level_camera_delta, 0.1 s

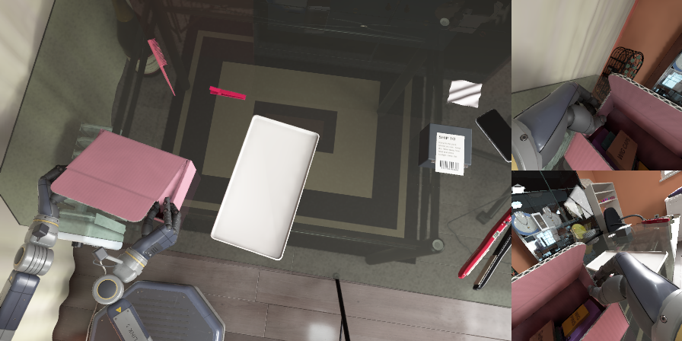R -243 1037 196, -1 39 92, 97 -22 10, 6, tips 18 36 124, 21 58 128, 4 54 125, -11 49 119, -27 52 109. L -472 1037 282, 62 39 68, 65 23 -72, 7, tips 19 -35 124, 21 -61 128, 5 -54 124, -12 -49 119, -28 -52 109. Base. Camera 1919, -1 96 27, 100 1 0

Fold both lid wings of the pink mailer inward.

R499504502499499500529t497485500i500519496m500514500r499524502l499518501 L501504502499500501526t497514500i499487496m500484501r499475502l499480501 B500500500
